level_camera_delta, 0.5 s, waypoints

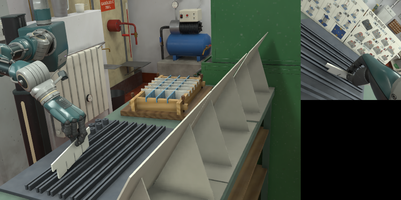R -248 441 931, 1 100 0, 90 -1 -44, 0, tips 14 37 124, 24 50 125, 6 53 125, -10 41 58, -21 40 53. Base. Camera 551, -2 34 94, 100 7 0

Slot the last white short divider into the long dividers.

R537435576500469500501t503516494i499496497m500494497r499503498l500501498 B500499500
